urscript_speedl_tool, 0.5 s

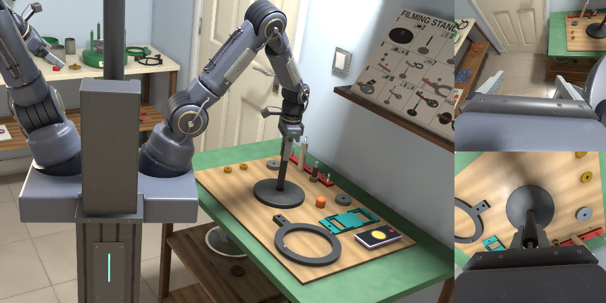R 271 768 1586, 0 100 0, -14 0 99, 24. L -503 524 1653, 54 64 55, 57 20 -80, 110. Base. Camera 1717, 4 44 90, 99 -10 0

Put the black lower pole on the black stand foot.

speedl(in_tool([0.001, -0.001, 0.000, 0.00, 0.00, 1.76]), a=5) # right
rq_move(252) # right
speedl(in_tool([0.001, 0.000, 0.001, 0.00, 0.00, 0.00]), a=5) # left
rq_move(0) # left
set_base([0.000, 0.000, 0.000])
